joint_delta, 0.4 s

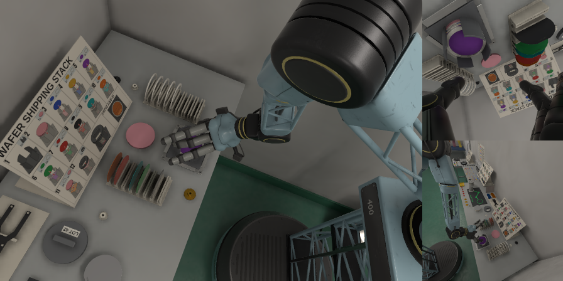R joints 10 55 -27 135 -30 -61 -37, 583 -284 167, 70 -14 -70, 52 77 36, 111, tips 0 -69 176, 30 123 158, 0 66 178, -30 116 164. Torso joints 747. Camera 640 159 1008, -13 -45 -88, -98 -9 19

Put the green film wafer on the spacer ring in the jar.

R589450682488619600861501t500499500i500501498m500500500r500506495
